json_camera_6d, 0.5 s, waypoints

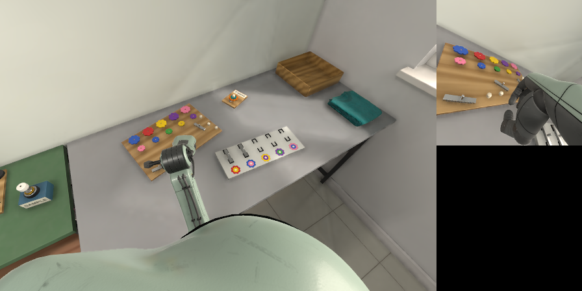R -139 51 802, 0 52 86, -2 -86 52, 5, tips 22 39 129, 24 74 131, 8 53 89, -13 48 79. Base. Head 24 54. Camera 741, 0 -59 -81
{"arm": {"position": [-0.139, 0.051, 0.802], "rotation": [-1.000, 0.012, -0.010, -0.015, -0.857, 0.516], "gripper": 0.005, "thumb": [0.022, 0.039, 0.129], "index": [0.024, 0.074, 0.131], "middle": [0.008, 0.053, 0.089], "ring": [-0.013, 0.048, 0.079]}, "base": [0.000, 0.000, 0.000], "head": [0.420, 0.944]}

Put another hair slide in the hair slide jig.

{"arm": {"position": [-0.246, 0.087, 0.800], "rotation": [-0.896, -0.360, 0.259, 0.442, -0.772, 0.457], "gripper": 0.005, "thumb": [0.022, 0.039, 0.129], "index": [0.024, 0.074, 0.130], "middle": [0.008, 0.053, 0.089], "ring": [-0.013, 0.048, 0.079]}, "base": [0.000, 0.000, 0.000], "head": [0.419, 0.944]}
